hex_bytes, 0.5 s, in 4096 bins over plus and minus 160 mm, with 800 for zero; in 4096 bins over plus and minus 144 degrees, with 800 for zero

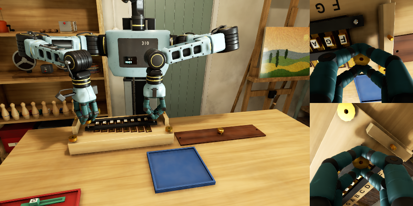R -251 343 625, 0 100 0, -73 0 68, 0, tips 20 -2 130, 19 4 131, -19 2 129, -19 -4 130. L 0 343 672, 0 100 0, 100 0 2, 0, tips 20 1 128, 19 -5 130, -19 -2 129, -19 5 129. Base. Camera 442, 0 40 92, 100 -1 0

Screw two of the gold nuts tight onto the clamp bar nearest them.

8068068A5800800800FFF8017F280280080680680080C80C8007F380C7FB7F889D800800800FFF800800800800800800800800800800800800800800800
